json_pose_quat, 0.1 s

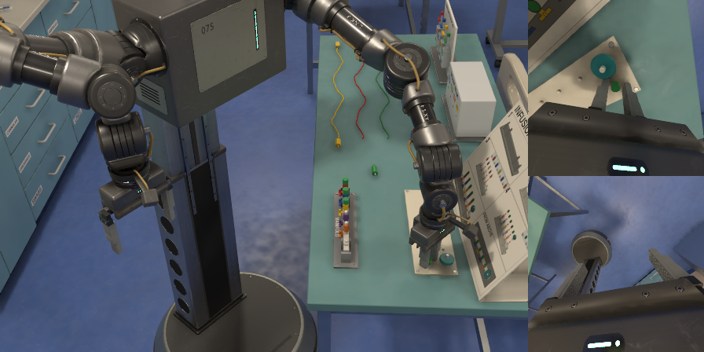R 334 -425 342, 0 0 -100, 0 -100 0, 110. L 610 140 21, 0 0 -100, -6 -100 0, 25. Camera 1141 -854 1138, -58 53 -62, 71 70 -6
{"right": {"position": [0.334, -0.425, 0.342], "rotation": [0.000, -1.000, 0.000, 0.000], "gripper": 0.110}, "left": {"position": [0.610, 0.140, 0.021], "rotation": [0.000, -0.999, 0.032, 0.001], "gripper": 0.025}}

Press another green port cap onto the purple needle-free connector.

{"left": {"position": [0.610, 0.140, 0.020], "gripper": 0.000}}
